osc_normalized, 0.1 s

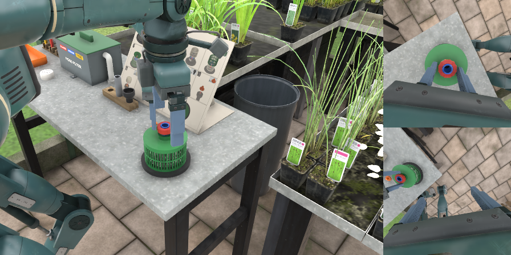R 397 -273 1077, 0 0 -100, 0 -100 0, 110. L 447 -52 905, -7 -26 -96, -97 25 0, 48. Base. Camera 275 -745 1409, 27 77 -58, 95 -32 2

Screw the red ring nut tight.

[0.000, 0.000, 0.000, 0.000, 0.000, 0.000, -1.00, -0.006, -0.005, 0.000, 0.091, -0.021, 0.000, 0.13, 0.000, 0.000, 0.000]
